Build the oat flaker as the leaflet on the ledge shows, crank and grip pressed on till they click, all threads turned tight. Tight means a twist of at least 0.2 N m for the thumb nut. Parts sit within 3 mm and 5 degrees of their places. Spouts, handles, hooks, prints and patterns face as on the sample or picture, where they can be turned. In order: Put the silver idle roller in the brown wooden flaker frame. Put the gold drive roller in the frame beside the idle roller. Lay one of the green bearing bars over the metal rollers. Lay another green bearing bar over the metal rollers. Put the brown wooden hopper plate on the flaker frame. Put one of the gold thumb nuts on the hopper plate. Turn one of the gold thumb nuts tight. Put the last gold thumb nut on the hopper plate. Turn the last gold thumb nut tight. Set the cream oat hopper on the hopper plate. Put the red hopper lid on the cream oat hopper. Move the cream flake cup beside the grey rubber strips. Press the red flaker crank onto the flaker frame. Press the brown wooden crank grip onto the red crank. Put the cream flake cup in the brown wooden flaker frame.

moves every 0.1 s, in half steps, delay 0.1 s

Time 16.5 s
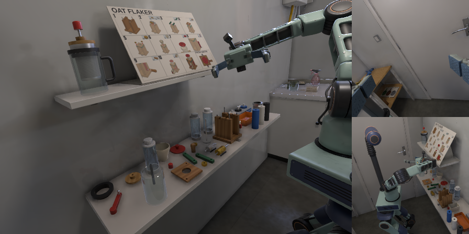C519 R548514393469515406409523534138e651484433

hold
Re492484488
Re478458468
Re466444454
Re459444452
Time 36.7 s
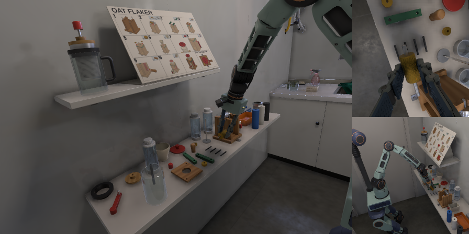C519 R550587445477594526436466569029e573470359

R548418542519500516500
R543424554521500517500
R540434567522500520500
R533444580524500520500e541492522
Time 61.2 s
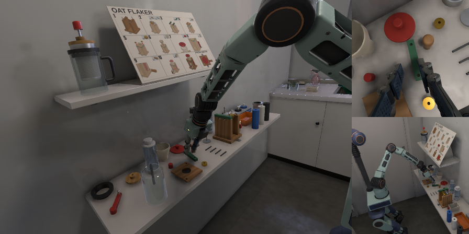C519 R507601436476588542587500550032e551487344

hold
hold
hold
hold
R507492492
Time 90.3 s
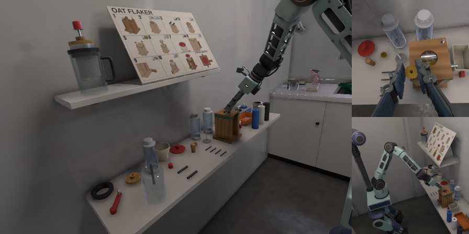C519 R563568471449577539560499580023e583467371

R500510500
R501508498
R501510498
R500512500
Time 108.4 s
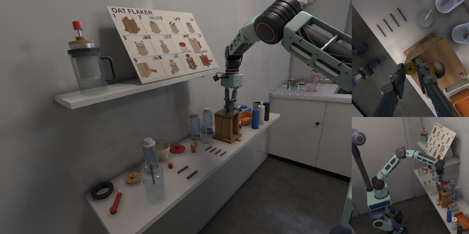C519 R563573472491600497470501595023e572486388

R497498501491608494500
R497498501493608495500
R497498501493610495500e476520495
R497498501491608496500
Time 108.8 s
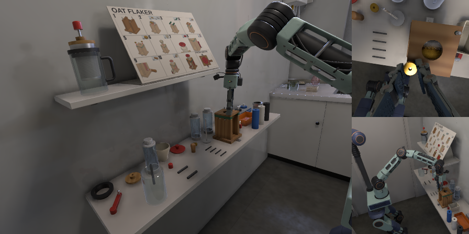C519 R563573472492600498550505586023e566489386

R497498501491608496500
R497498501493608497500e478526502
R499498502494584498500
R497498501496540499500
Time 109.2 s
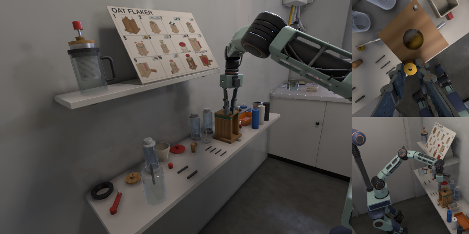C519 R563573472493600498597507524023e561494386

hold
hold
R500500500500500500500
hold
hold
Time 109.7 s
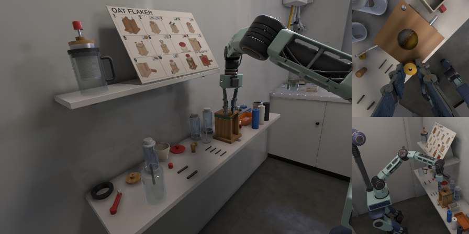C519 R563573472494600498599507514023e560496386

hold
R500500500500500500500
hold
hold
hold
R500500500500500500511
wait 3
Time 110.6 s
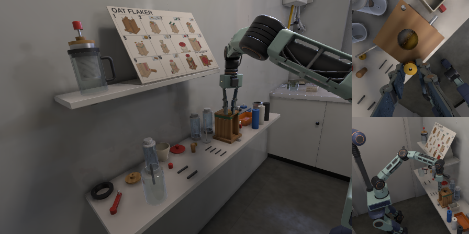C519 R563573472494600498599507513029e560496386

R502500501500498500500
R500500500503470503500
R499498502507426505500
R499498502507400505500
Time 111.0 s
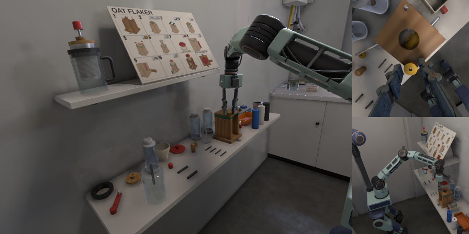C519 R563573472493600498597507522034e561495386

R500498500507392505500e519482505
R500500500509392506500
R498500499509392506500
R500500500509392504500
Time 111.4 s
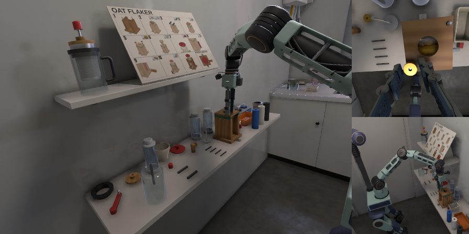C519 R563573472491600498552506585034e566490387

R500500500509392504500
R499498497507390505500e520486508
R500500500507390505500
R500500500509390506500
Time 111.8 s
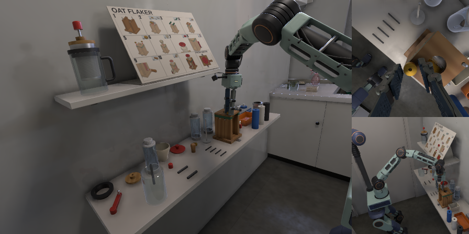C519 R563573472491600497473501596034e571486388

R500500500509392506500
R500498500507392505500e520492508
R500500500507392505500
R500500500507392505500
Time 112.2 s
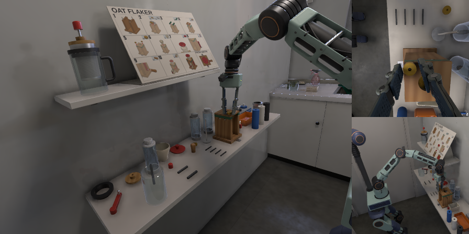C519 R563573472492600496411494545034e576483390

R500498500509390506500
R500500500509392506500
R501502498507392505500e517494505
R500500500507390505500
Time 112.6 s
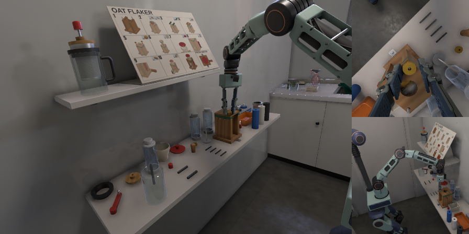C519 R563573472493600495407492465034e581481392

R498500499509390506500
R500500500509392506500
R503500499507392505500
R500500500507392505500e517492505
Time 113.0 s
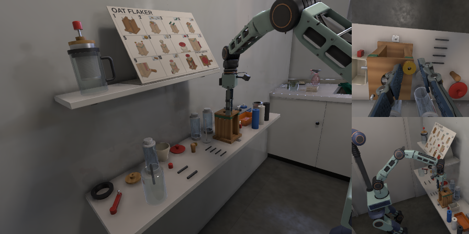C519 R563573472494600496464494407034e586479393

R500500500509392506500
R498500499509392506500
R500498500509392506500
R500500500507390505500
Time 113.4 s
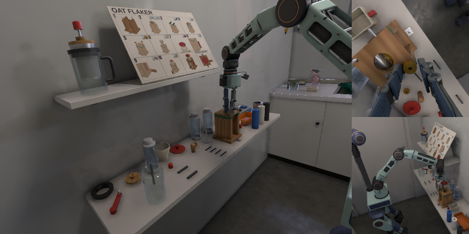C519 R563573472495600497543500410034e590477394

R500500500507392505500e519498505
R500500500509392506500
R500500500509392506500
R500498500505420504500
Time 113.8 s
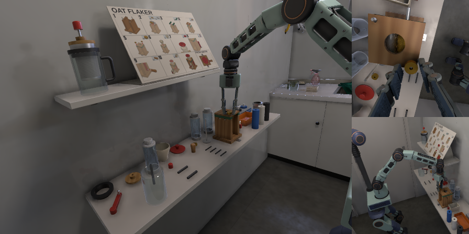C519 R563573472494600498596505471034e596476395

R500500500501466503500
hold
R500500500500500500483
hold
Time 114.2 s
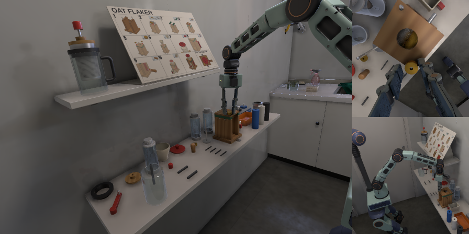C519 R563573472493600498599507507034e598476396

hold
hold
hold
R496500500498530499500
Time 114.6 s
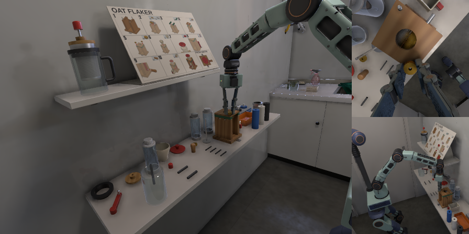C519 R563573472494600498600506507023e598476396

R496500500494574498500
R496500500493600497500
R496500499493608495500e469504490
R496500499493610495500
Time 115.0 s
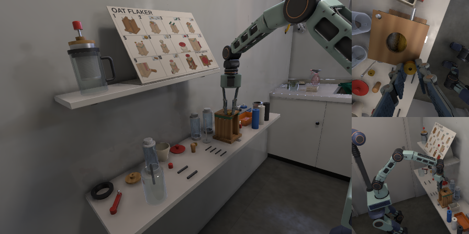C519 R563573472494600497592505462023e596477395

R496500499491610494500
R496500499490608494500
R496500499490610494500
R496500499491610494500
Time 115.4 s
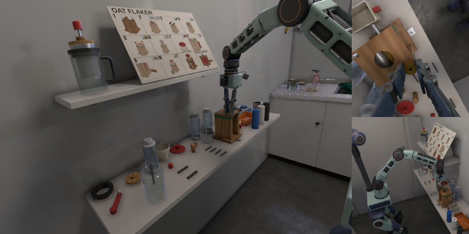C519 R563573472494600497535499406023e590478394

R496500499491608494500e472510495
R496500499490610494500
R496500499489610496500
R496500499491610496500
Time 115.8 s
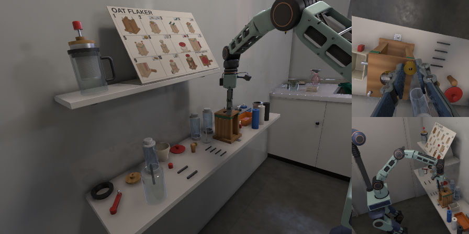C519 R563573472494600496455494411023e585479392

R496500499491610496500
R496500499491610496500e474514494
R496498499491608496500
R496498499491608494500
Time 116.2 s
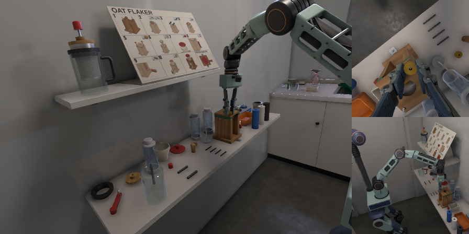C519 R563573472493600495404492474023e580482391

R496498499491610494500
R496498499493610497500
R496498499493608497500e474512490
R496498500491608494500
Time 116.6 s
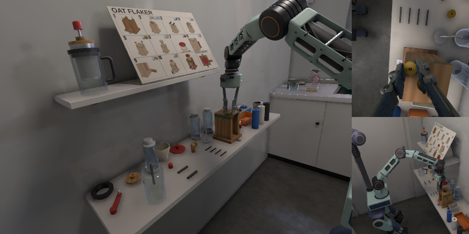C519 R563573472491600496416495553023e576484390

R496498500491608494500
R496498500493610495500
R496498500493610495500
R496498500491608494500e472522495
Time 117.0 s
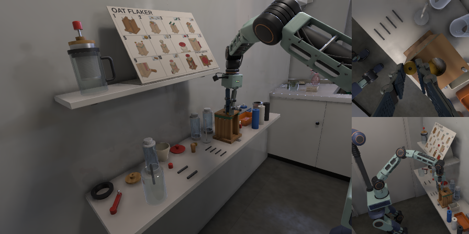C519 R563573472491600497482501598023e570486387

R497498501491610496500
R497500501491610496500
R497500501491610496500
R497498503491608496500e477528499
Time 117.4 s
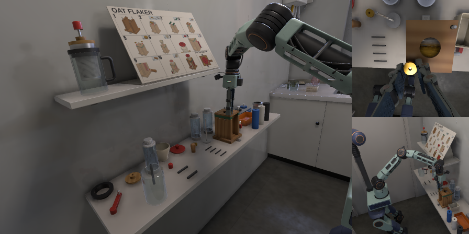C519 R563573472492600499560506580023e565490386

R497498503491608496500
R497498503494580498500
R499498502498536499500
hold
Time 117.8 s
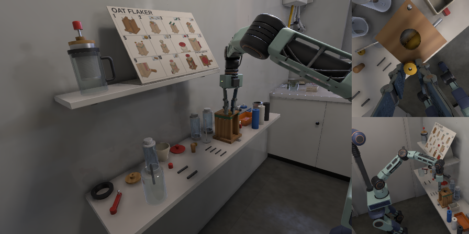C519 R563573472493600498598507518023e561495386

hold
R499498502500500500511
hold
R499498502
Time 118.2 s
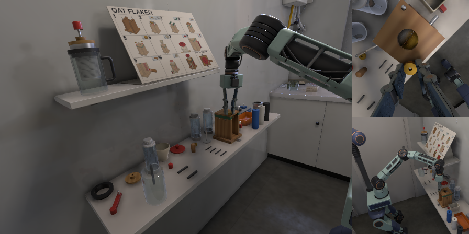C519 R563573472493600498599507514026e561496386

hold
R500502500502488501500
R500502500504450501500
R500500500507410505500e514484501
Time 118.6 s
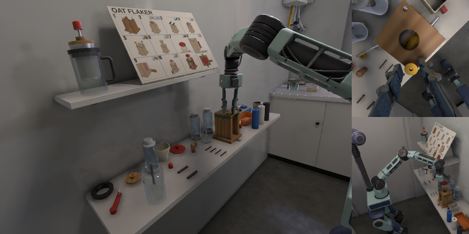C519 R563573472493600498598507517034e561495386

R502498501509394506500
R501500498509392504500
R499500497507392503500
R500500500507392505500
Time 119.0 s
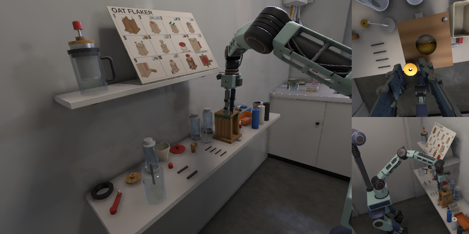C519 R563573472492600499561506579034e565491386

R499498502509390506500e521482506
R500500500509392506500
R499500497509392506500
R502500501509392506500
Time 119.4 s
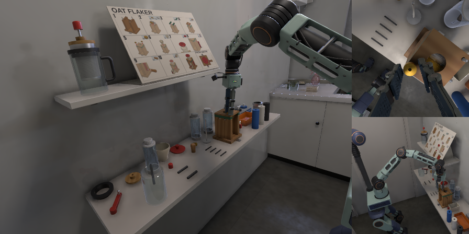C519 R563573472491600497483501598034e570487387

R500498500509390504500
R498500499509390504500e519492507
R500500500507392505500
R500500500507392505500
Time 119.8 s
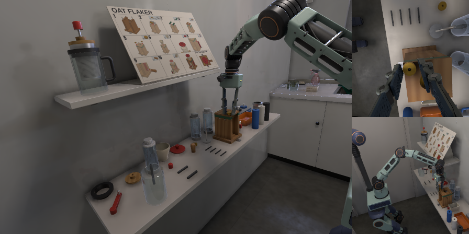C519 R563573472491600497416494553034e575483389

R500498500509392506500
R501500498509392506500
R500500500509392506500e517492507
R500500500509392506500
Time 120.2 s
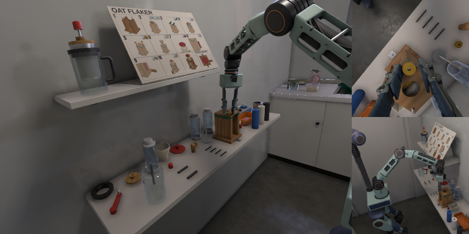C519 R563573472492600496404491474034e581481391

R500500500507392503500
R500500500507392503500
R500500500509392506500
R500500500509392506500
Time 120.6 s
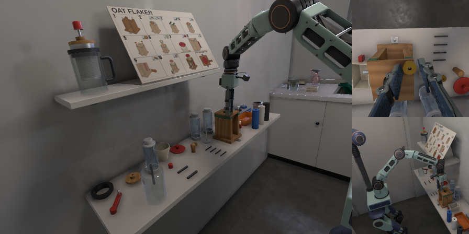C519 R563573472494600495454493411034e585480393

R500500500509392506500
R498500499509392506500e518494503
R500498500509392506500
R500500500509392506500
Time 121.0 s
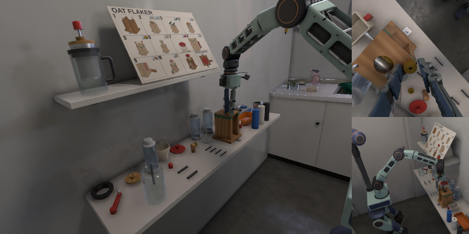C519 R563573472494600497534499406034e590478394

R500500500509392506500
R501500498509392506500
R500500500509390504500
R500500500507402503500e516498504
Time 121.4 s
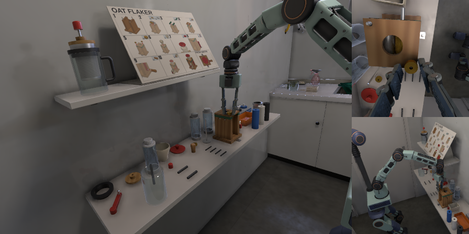C519 R563573472493600498592505461034e596476395

R498500499503444503500
R500500500501482503500
hold
R500500500500500500483
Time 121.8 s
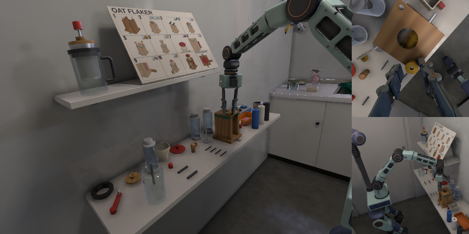C519 R563573472493600498599507507034e598476396

hold
hold
hold
hold
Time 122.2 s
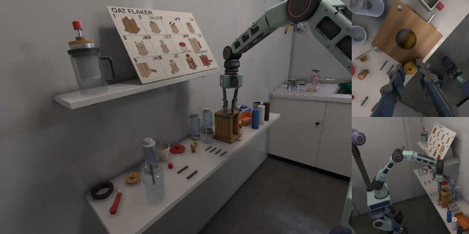C519 R563573472493600498599507507024e598476396

hold
R496498500500510500500
R496498500496550499500
R496498500493590497500
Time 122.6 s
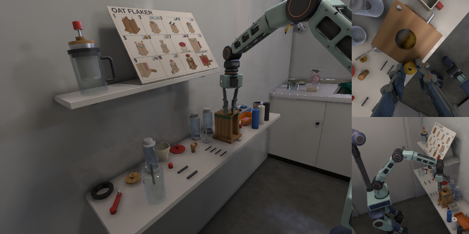C519 R563573472494600498600506505023e598476396

R496498500491608494500
R496498500491610494500
R496498500493610495500e469504490
R496498499491610494500
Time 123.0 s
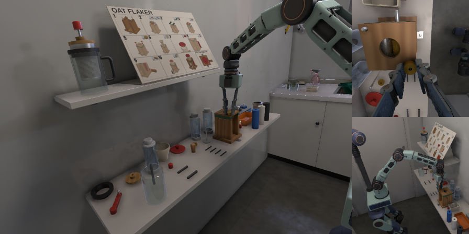C519 R563573472494600497577503436023e594477395

R496498499491610494500
R496498499491608494500
R496498499491610494500
R496498499489608496500
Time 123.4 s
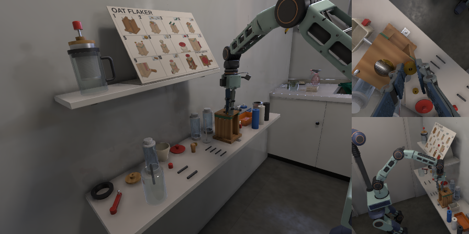C519 R563573472493600497504498400023e588478393

R498498499489610496500e473514498
R496498499489610496500
R496498499491610496500
R496498499491608496500
